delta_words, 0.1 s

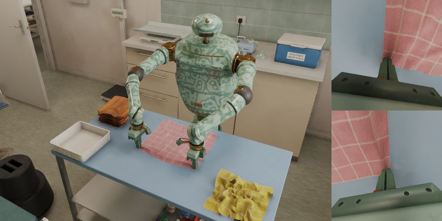R -164 988 1244, 0 100 -1, -49 -1 -87, 2. L 129 987 1077, -1 100 0, 48 0 88, 2. Base. Camera 1001, -1 52 85, 100 2 0

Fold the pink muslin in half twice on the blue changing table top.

R right 1 down 5 away 1 tipaway 1 open 1 L down 4 away 1 tipaway 0 open 1 B500500500
